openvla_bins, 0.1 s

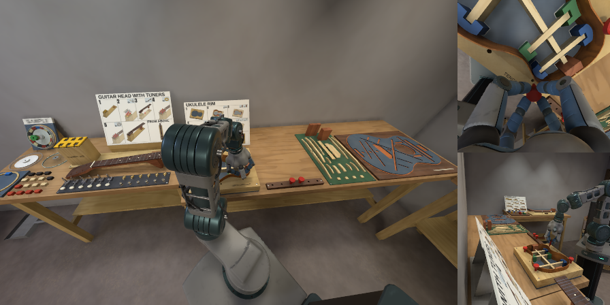R 65 96 749, 22 68 70, 96 -28 -2, 23, tips 0 -20 155, 21 0 156, 0 21 156, -21 0 156. Base. Head -37 43. Camera 693, 0 -73 -68

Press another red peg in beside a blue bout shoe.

128 129 129 128 128 128 13 128 128 128 128 128 128 128 128 128 128 128 128 128 128 128 128 128
